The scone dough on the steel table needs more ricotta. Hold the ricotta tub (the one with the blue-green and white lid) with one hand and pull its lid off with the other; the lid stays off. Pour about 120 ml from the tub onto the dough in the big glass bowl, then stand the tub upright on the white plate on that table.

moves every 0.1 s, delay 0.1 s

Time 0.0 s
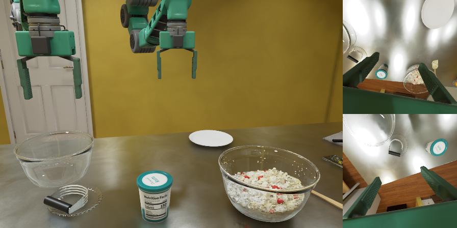C517 R430536407500600500600500507104e386494488 L504536479500600500600500507104e469509559

hold
B500502499
B498509496
B496518492
B495528487
B494536483
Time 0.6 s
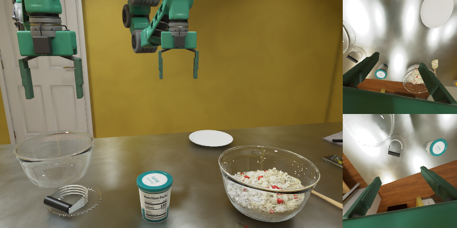C517 R432536408500600500600500506104e388494489 L506536479500600500600500506104e472509560

B492544479
B491551476
B490558473
B489564470
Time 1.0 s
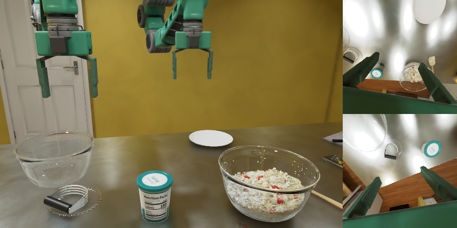C517 R441536411500600500600500500104e401494494 L519536478500600500600500500104e489509560

B489567469
B489570467
B488572466
B488574465
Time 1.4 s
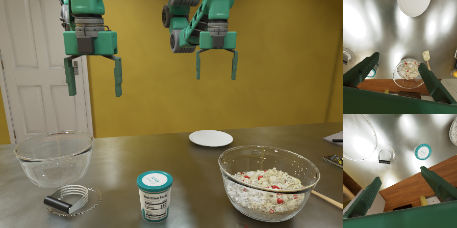C517 R455536415500600500600500492104e423494501 L539536475500600500600500491104e516509559

B488574465
B488572466
B488568468
B489564470
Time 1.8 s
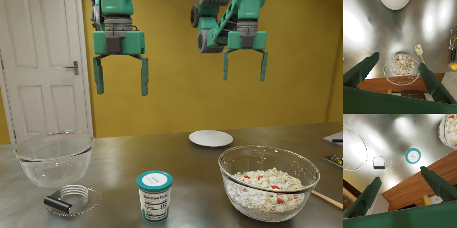C517 R471536418500600500598500482104e448494507 L560536469500600500598499481104e546509555

B490559473
B491553475
B492546478
B493539482
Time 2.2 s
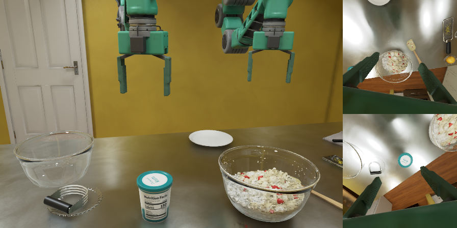C517 R484536419500600500597500474104e469494510 L578536463500600500596500474104e570509550

B495531486
B496521490
B498511494
hold
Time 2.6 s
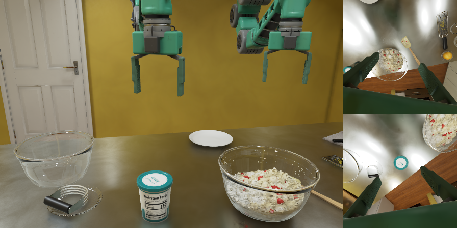C517 R492536419500600500595500470104e480494510 L587536459500600500595500469104e583509546

hold
hold
hold
hold
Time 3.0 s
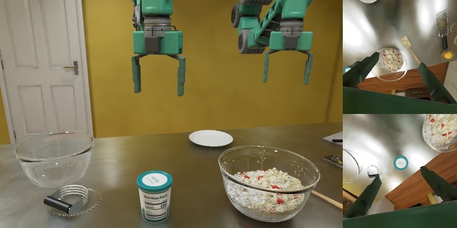C517 R492536419500600500595500469104e480494510 L587536458500600500595500469104e584509546

R501501500499502498500 L498500499500502500500
R502502500498504496500 L495499497500505500500
R503504501496507493500 L490498493500510500500
R504505501494510491500 L485496490500514500500
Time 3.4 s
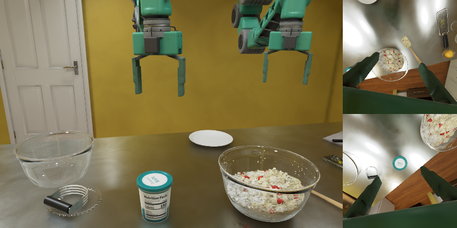C517 R492537419503600498594496466104e480495511 L586536458500600500594500465104e584509546

R505506501493513488500 L482496488500517500500
R506506501493515487500 L480495488500519500500
R506505501494515486500 L480496487500519500500
R506504501495515486500 L479495486500520500500
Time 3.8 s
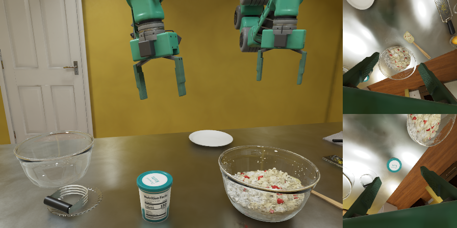C517 R494539419517598488585479452104e477503517 L579535453500600500583500445104e584507541

R505504501495515485500 L479496486500520500500
R505503501496515485500 L479495486499520501500
R504503502497515485500 L480496487499519501500
R504501502497515485500 L480496487499519500500
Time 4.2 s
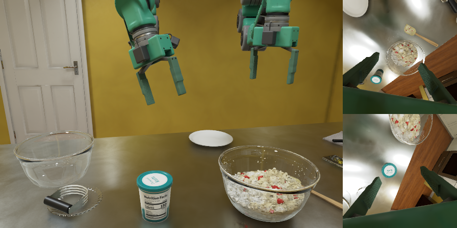C517 R496541420532592477568461438104e474510524 L571533448500600500566500425104e583505535

R504501502497515485500 L480496486500520500500
R503502502498515485500 L479495486500520500500
R502501501499514485500 L479495486500520500500
R502500501499514484500 L479495487500520500500
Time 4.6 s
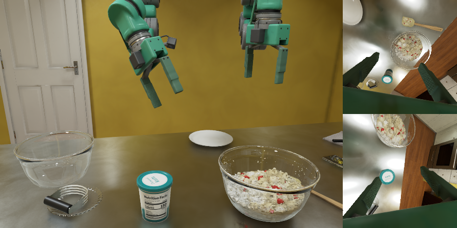C517 R498541420544583466545447428104e471517531 L563531443500600500544500410104e581504529

R501501502499514484500 L480496487500519500500
R501500502500515484500 L480495487500519500500e493498484
R500500501500514485500 L479495487499519500500
R499500501501514485500 L479495486500520501500
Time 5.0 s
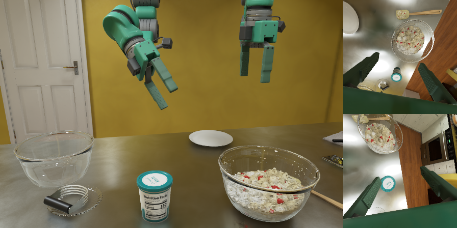C517 R498541421553573457519440422104e470522538 L555530438501600500520500402104e579501523

R498500501501514484500 L479495486500520501500
R498500501501514484500 L480495486500520500500
R497500502501514484500 L480496487499519500500
R496500502502514484500 L479496487500520500500
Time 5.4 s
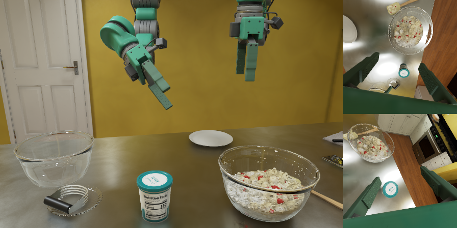C517 R497541421558562447491440420104e469526545 L547528432500600500493500400104e575499517

R495500502502514484500 L479496487500519501500
R494500501502514484500 L479495486500520501500
R493500501502514484500 L480496487499520500500
R493501502503514484500 L480495487499520500500
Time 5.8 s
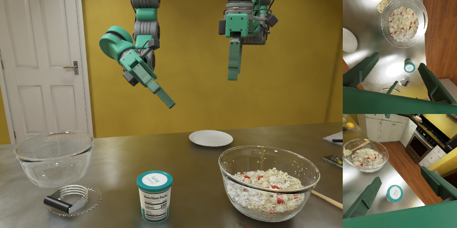C517 R495541422559551438464447423104e469530552 L539526427500600501467501405104e572496511

R492500502502514484500 L479495487499519500500
R492501502503514484500 L479495486500519500500
R490501502503514484500 L479495486500520500500e489487485
R490500501503514484500e502504517 L480496486500520500500e490486486
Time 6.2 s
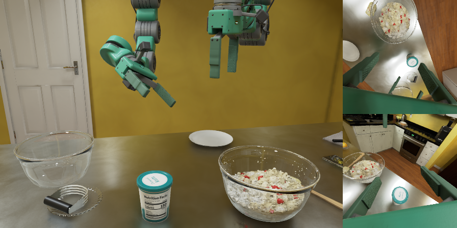C517 R492541423556542428440460430104e469532559 L531524422501600500444501417104e567492505

R489502502502514484500e502505518 L480496487500519501500
R488503503502514484500e502507517 L480497487500519501500
R487502503503513485500e502504517 L479494487499519501500
R486502503503513485500e502503516 L479495486499520500500
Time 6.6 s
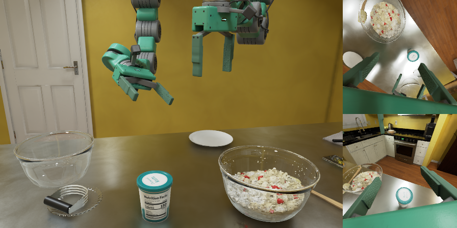C517 R488541424550533420422477442104e470534566 L524523417500600501424500434104e563487499

R487502503503513485500e502503516 L481496487500519500500
R487502503502512486500 L483496488500517500500
R490501502501510489500 L487497492500512500500
R493501502501506493500 L491498495499508500500
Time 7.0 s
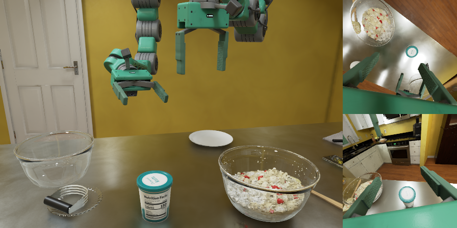C517 R483542425542527413411496455104e471535572 L517521412500600501411501455104e559482494

R497501501501503496500 L496500497
hold
L500500499500500501500
hold
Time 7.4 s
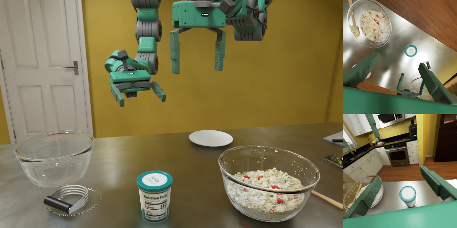C517 R481543425540526412409501459104e471535574 L515521411500600500409500459104e557481492

hold
hold
R500501500 L500501500
R500504500e500505501 L500504500e499507500
R500510500e500511501 L500510501e499513500
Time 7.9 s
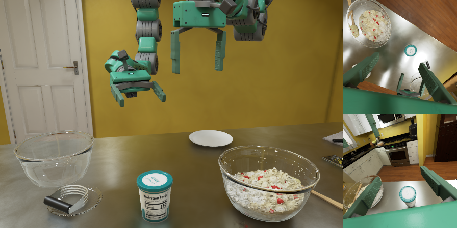C517 R482543425540526412409500459104e471535574 L515521411500600500409500459104e558481492

R500516500e500517501 L500517501e499518500
R500521500e500521500 L500521500e500521500
R500525500e500524501 L500526500e500525500
R500531500e500526501 L500530500e500529500
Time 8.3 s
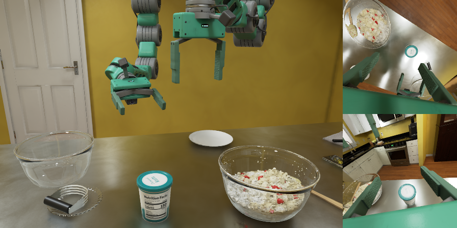C517 R481549425540526412409500459104e471540574 L515528411500600500409500459104e557487492

R500530500e500526501 L500530500e500528500
R500528500e500526501 L500527500e500527500
R500524500e500526501 L500524500e500525500
R500526500e500526501 L500526500e500526500
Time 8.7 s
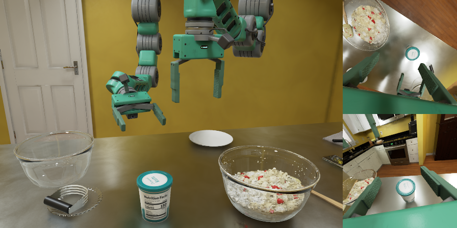C517 R481561425540526412409500459104e471550574 L515539411500600500409500459104e558498492

R500526500e500526500 L500526500e500525500
R500526500e500526500 L500526500e500526500
R500525500e500526501 L500525500e500525500
R500525500e500525501 L500525500e499525500
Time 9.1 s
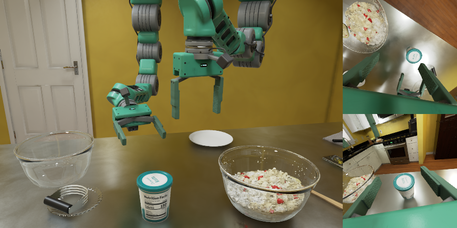C517 R482571425540526412409500459104e471560574 L515549411500600500409500459104e558508493

R500525500e500525501 L500524500e499525500
R500524500e500525500 L500524500e499525500
R500525500e500525501 L500526500e500526500
R500524500e500524500 L500525500e500524500
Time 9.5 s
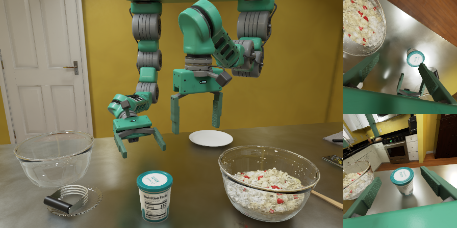C517 R482580425540526412409500459104e471570574 L515559411500600500409500459104e558518493

R500524500e500524501 L500524500e500524500
R500524500e500525500 L500523500e500523500
R500525500e500525500 L500524500e499525500
R500524500e500525500 L500523500e499524500
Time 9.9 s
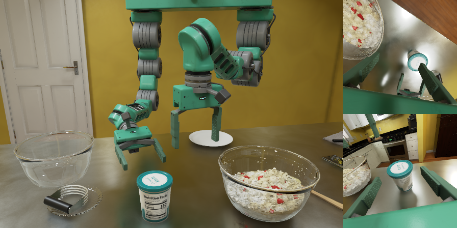C517 R482590425540526412409500459104e471579574 L515568411500600500409500459104e558527493

R500522500e500524500 L500522500e499523499
R500518500e500524500 L500519500e499520499
R500513500e500518500 L500513500e499515499
R500507500e500510500 L500507500
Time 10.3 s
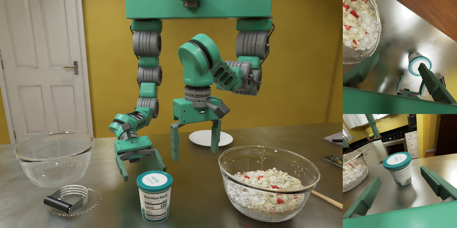C517 R482598425540526412409500459104e471589574 L515576411500600500409500459104e557536492

hold
hold
R501502499 L499502500
R503505494 L496503500
R506509487 L489504500
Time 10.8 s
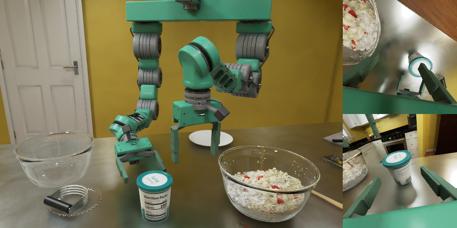C517 R482599425540526412409500459104e471591574 L515577411500600500409500459104e557538492

R511516476 L478507499
R515519468 L468511499
R517518465 L461514500500500499500
R515512468 L459515500
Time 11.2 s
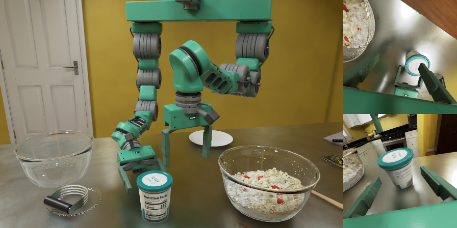C517 R485604417540526412409501459104e470591567 L508580411500600500409500459104e554538491

R512507474 L461515500
R508504481 L466514499
R505501489 L475511499
L483508500
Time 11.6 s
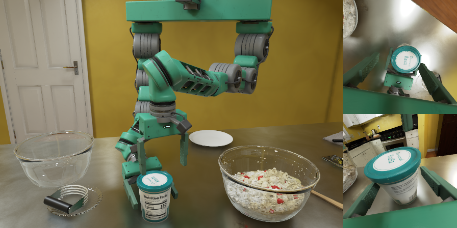C517 R490607407540526412409500459104e470589557 L493585411501600500409501459104e546537488

hold
L497502500
hold
hold
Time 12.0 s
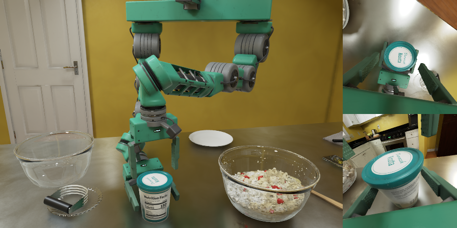C517 R491607406540526412409500459104e471589556 L488587411501600500409501459104e543537487

hold
R500501500499500500460
hold
hold
hold
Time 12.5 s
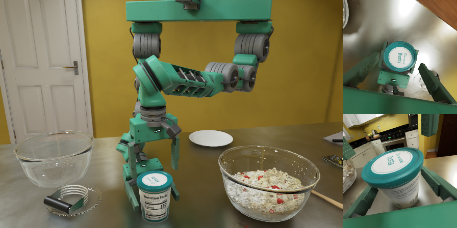C517 R491608406540525412409500459104e471589556 L488587411501600500409501459104e543537487

hold
hold
hold
hold
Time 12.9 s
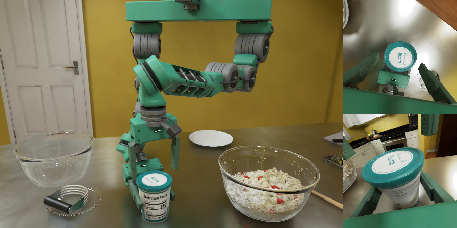C517 R491608406540525412409500459081e471589556 L488587411501600500409501459104e543537487

hold
hold
hold
hold
